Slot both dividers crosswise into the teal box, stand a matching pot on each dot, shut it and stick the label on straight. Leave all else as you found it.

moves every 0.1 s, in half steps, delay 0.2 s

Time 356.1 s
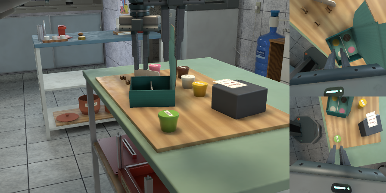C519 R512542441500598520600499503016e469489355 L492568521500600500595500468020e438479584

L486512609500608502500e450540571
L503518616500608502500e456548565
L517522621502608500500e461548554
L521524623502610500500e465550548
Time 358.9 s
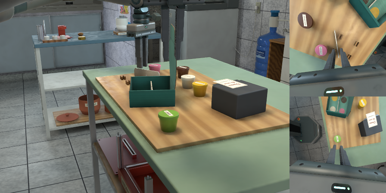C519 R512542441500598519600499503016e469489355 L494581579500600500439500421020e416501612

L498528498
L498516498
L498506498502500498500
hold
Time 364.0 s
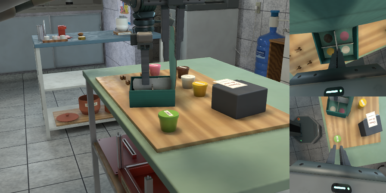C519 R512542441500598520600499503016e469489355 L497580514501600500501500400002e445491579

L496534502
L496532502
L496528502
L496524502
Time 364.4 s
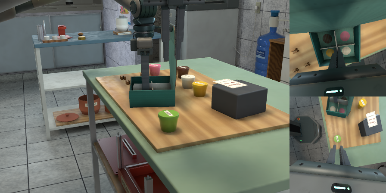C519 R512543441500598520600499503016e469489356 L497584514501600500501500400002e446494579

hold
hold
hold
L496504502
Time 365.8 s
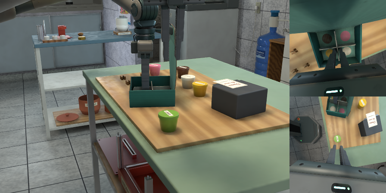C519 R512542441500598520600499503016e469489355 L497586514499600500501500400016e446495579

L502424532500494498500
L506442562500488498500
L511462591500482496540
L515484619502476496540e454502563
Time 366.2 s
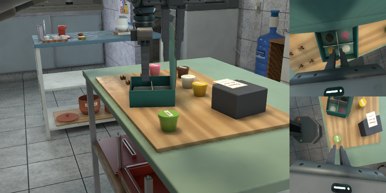C519 R512542441500598520600499503016e469489355 L497575516500600500502500400016e444489580

L516496639502474494535e450506567
L517504649502472494500e448512567
L517506653502472494500e448516565
L517508653502470494500
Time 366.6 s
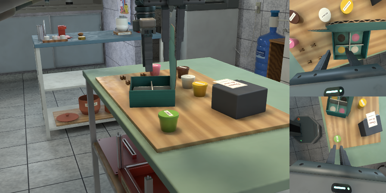C519 R513543441500598520600499503016e469489355 L499571533502600500513500401062e436488590

L519508653502470494500
L519510653504470494500
L519510649504472494500e464520538
L516510639504474496500
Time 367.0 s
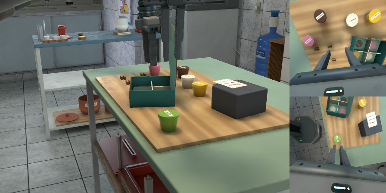C519 R512542441500598520600499503016e469489355 L503572558505600501529499404062e427490601

L515512625504476496500
L510516602504480496500
L507520578504484496500
L505516550
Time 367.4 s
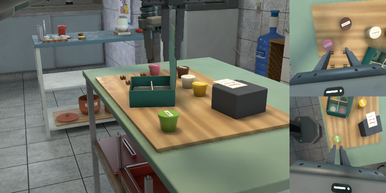C519 R512542441500598519600499503016e469489355 L506574581507600503543500410062e421494607

L502512528502494498500
L501506512
hold
hold
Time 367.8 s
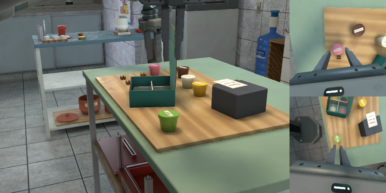C519 R512542441500598519600499503016e469489355 L507577591509600505550500413062e419497609

L498498498
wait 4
L498498496
hold
hold
hold
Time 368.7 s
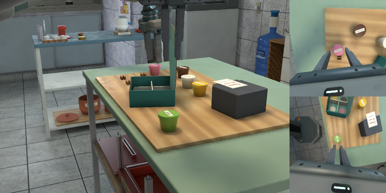C519 R512542441500598519600499503016e469489355 L507578592509599505550500414062e419497609

hold
L498502498
L498510498
L498520498
L498526498e510512495
L498524498e510512495
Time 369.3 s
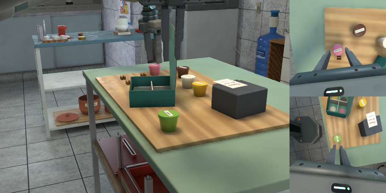C519 R512542441500598519600499503016e469489355 L507578591509599505550500414062e419497609

L498520498e512506493
hold
hold
hold
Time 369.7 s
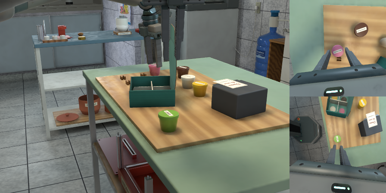C519 R512542441500598519600499503016e469489355 L507582591509599505550500414062e420499609

hold
L498498500500500500497
hold
L498498500500500500497
hold
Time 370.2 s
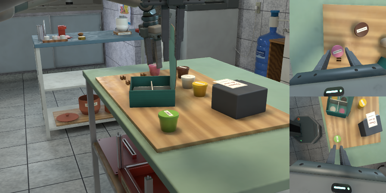C519 R512542441500598519600499503016e469489355 L507583591509599505550500414059e420498609

L498498498500500500497
hold
L498498498500500500497
hold
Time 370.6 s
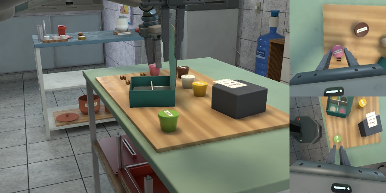C519 R512542441500598519600499503016e469489355 L507583591509599505550500414053e420498609

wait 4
L498486500
L498474498
L498450494
L497432486500502500500
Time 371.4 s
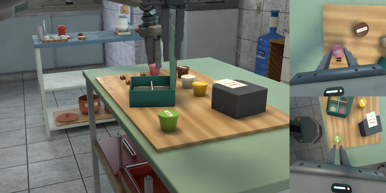C519 R512542441500598519600499503016e469489355 L507583591509599505550500414052e420498609

L496424466500504500500
L496428440500508500500
L494446406500510500500e520466473
L495460380500514500500e532466462
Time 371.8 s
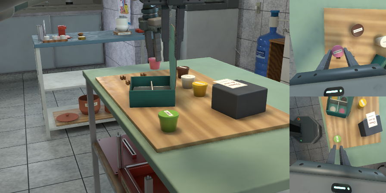C519 R512542441500598519600499503016e469489355 L507574590509599505550500413052e420495609

L494472358500516500500e543470453
L495476348500518500500e549474447
L493482342500518500500e555478441
L493484342500518500500e558480434
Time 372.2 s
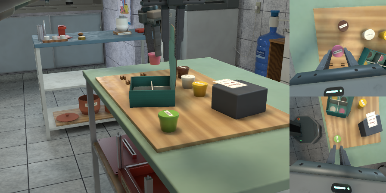C519 R512542441500598519600499503016e469489356 L507567573509599505544500410052e423489604

L493488342498520500500e560482428
L497490342498522500500e564486422
L501494342498526500500e565490416
L507496343500530500500e567498410
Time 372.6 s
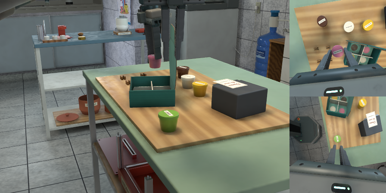C519 R512542441500598519600499503016e469489356 L506564547510599504534501406052e431485594

L511502355500532500500e563504410
L516506369498534500500e557510414
L516512395498532500500
L513514419498528498500
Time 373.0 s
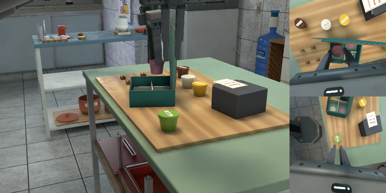C519 R512543441500598519600499503016e469489356 L507564522510599503519501402052e441483580

L509514447498520498500
L506510470
L501506488500506500500
L500502496
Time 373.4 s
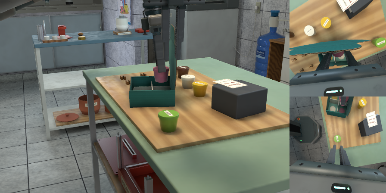C519 R513543441500598520600499503016e469489356 L510566507510599500503500400052e448485570

hold
hold
hold
hold
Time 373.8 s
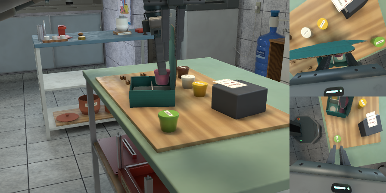C519 R513542441500598520600499503016e469489355 L510567505510599500500500400052e449486569

hold
L498498504
L496498506
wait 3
L498498500
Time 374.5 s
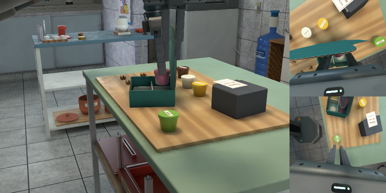C519 R513542441500598520600499503016e469489355 L510567505510599500500500400052e449486569

hold
L498500500
L498506500
L498518500
L496538500
L496556500
L496562500
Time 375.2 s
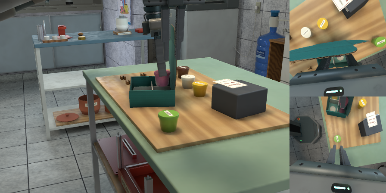C519 R512542441500598520600499503016e469489355 L510569505510599500500500400052e449487569

L498558500498500498500e510532499
L498542500
L496528500
hold
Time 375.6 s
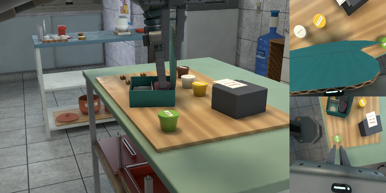C519 R513543441500598520600499503016e469489355 L510579505510599500500500400052e451492569

hold
hold
L498498502
hold
hold
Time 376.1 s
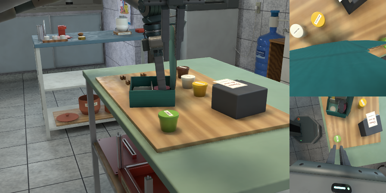C519 R512542441500598520600499503016e469489355 L510582505511599500500500400052e451493570

L498498500500500500505
hold
hold
hold
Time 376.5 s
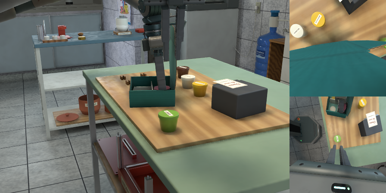C519 R513543441500598520600499503016e469489355 L510582505511599499500499400056e451493570

L496494502
L496484502
L496468504
L497446510500502500500
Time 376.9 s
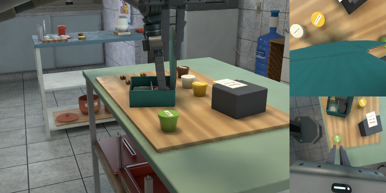C519 R513543441500598520600499503016e469489355 L510582505511599500500500400057e451493570

L496436526500504500500
L491436551500510500500
L487448581500514500505e461480558
L483462611500520500500e449490579
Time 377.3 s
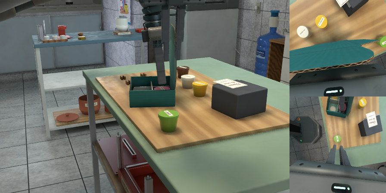C519 R513543441500598520600499503016e469489355 L510574507511599499499500400057e449490571

L484478633500524500500e443504590
L490490643500526500500e441514590
L503498646500528500500
L515504645502528500500
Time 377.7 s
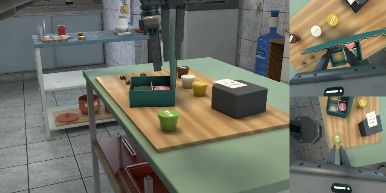C519 R512543441500598520600499503016e469489355 L508568524511599498488499401062e442487583

L530512640502528500500
L548516635502526500500
L564522628502526500500
L579522622502526500500e523540487
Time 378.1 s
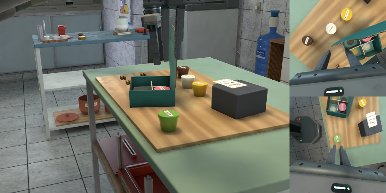C519 R512542441500598520600499503016e469489355 L511569548510599496472500404062e433492595

L585522611502526500500e540540468
L586520597502524500500e551540451
L579520579502520498500e555542445
L568522558502514498500e553540441
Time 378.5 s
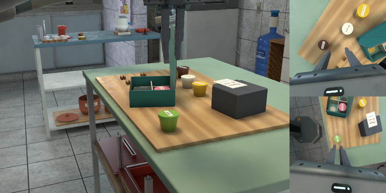C519 R512542441500598519600499503016e469489355 L524573567509599495459499409062e435498596

L550520539502510498500
L531516522502506498500
L517510511
hold
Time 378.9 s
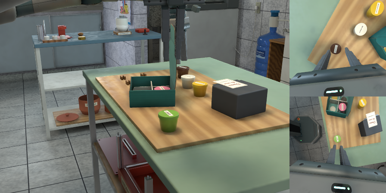C519 R513542441500598519600499503016e469489355 L534576577508599494451499413062e442504588

hold
hold
hold
hold
hold
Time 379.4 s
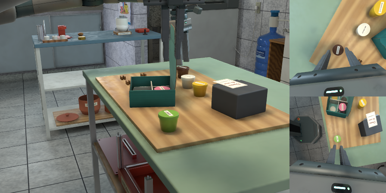C519 R512542441500598519600499503016e469489355 L536578578509599495450500413062e444506586

L498498498
L498498496
hold
hold
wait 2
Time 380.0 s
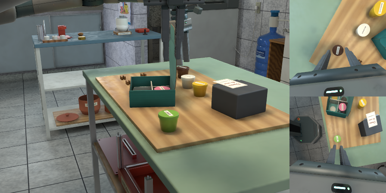C519 R512542441500598519600499503016e469489355 L536578578509599495450500413062e444506585

L496502500
L496510500
L496520500
L496528500
L496526500
L496520500
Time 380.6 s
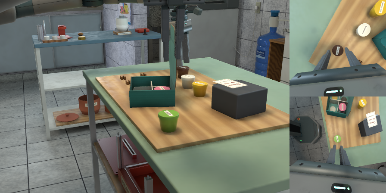C519 R512542441500598519600499503016e469489355 L536579578509599495450500413062e444507586

hold
hold
hold
L496498500500500500497
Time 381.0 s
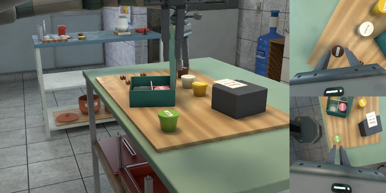C519 R513542441500598519600499503016e469489355 L536583578509599495450500413062e444509586

hold
hold
L498498498500500500497
hold
L498498498500500500497
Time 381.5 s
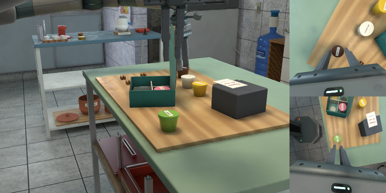C519 R512542441500598519600499503016e469489355 L536583578509599495450500413059e444509586

hold
L496498500500500500497
hold
hold
hold
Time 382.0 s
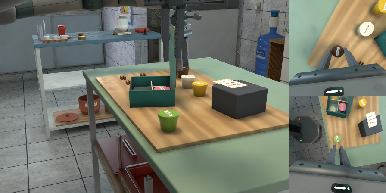C519 R512542441500598519600499503016e469489355 L536583578509599495450500413052e444509586

hold
L498488500
L498474498
L496452496
L492432492
L477426481500496500500e488458507
L462430468500492500500e475450520
